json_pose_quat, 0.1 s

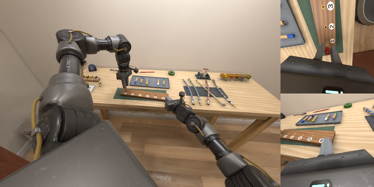R 593 353 33, 45 83 -33, 88 -47 0, 0. L 430 612 76, 0 0 -100, -94 -33 0, 23. Camera 103 64 536, 49 58 -65, 76 -64 0
{"right": {"position": [0.593, 0.353, 0.033], "rotation": [0.299, -0.700, -0.417, -0.497], "gripper": 0.000}, "left": {"position": [0.430, 0.612, 0.076], "rotation": [0.002, 0.816, -0.578, 0.001], "gripper": 0.023}}

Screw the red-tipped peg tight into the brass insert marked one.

{"right": {"position": [0.594, 0.353, 0.026], "rotation": [0.294, -0.705, -0.419, -0.491]}, "left": {"position": [0.430, 0.613, 0.075], "rotation": [0.002, 0.932, -0.364, 0.001], "gripper": 0.028}}
